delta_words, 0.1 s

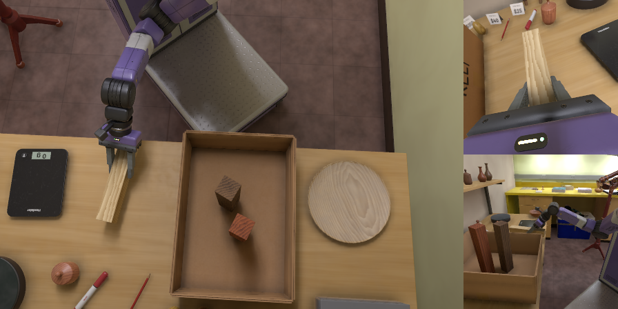R -341 1094 230, -14 74 -66, -98 0 21, 48. Camera 1925, 0 97 25, 100 1 0

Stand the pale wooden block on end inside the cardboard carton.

R up 37 tipaway 0 close 10
